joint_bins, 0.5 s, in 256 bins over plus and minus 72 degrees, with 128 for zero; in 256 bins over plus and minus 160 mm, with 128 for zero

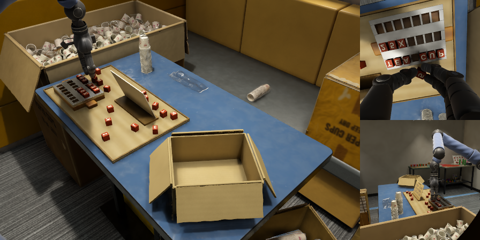R joints -27 126 14 113 -60 20 97, 648 -555 844, 4 -2 -100, 81 58 2, 10, tips 0 -17 175, 15 11 176, -15 21 178. Torso joints 484. Base. Camera -432 -1117 1492, 77 13 -62, 16 -99 0

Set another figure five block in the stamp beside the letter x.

133 122 133 144 120 119 202 0 128 128 128 128 128 128 128 128 128 128 128 128 128
